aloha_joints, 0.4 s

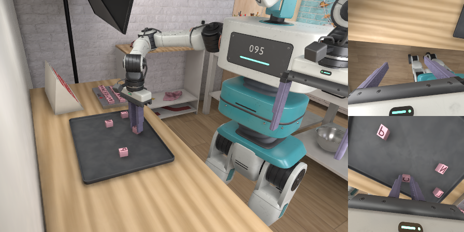R joints 59 71 -70 121 -102 88 42, 360 -320 28, -3 0 -100, 11 -99 0, 27. L joints 105 63 -71 132 118 -108 77, 290 241 255, 0 0 -100, 4 -100 0, 128. Torso joints 388. Base. Camera 810 375 530, -60 -64 -48, -75 66 6
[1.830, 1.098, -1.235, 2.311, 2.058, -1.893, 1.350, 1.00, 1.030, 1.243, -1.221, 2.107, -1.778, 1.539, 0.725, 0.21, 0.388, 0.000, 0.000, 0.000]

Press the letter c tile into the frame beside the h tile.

[1.830, 1.097, -1.235, 2.310, 2.058, -1.893, 1.350, 1.00, 1.080, 1.264, -1.178, 2.125, -1.711, 1.607, 0.709, 0.01, 0.388, 0.000, 0.000, 0.000]
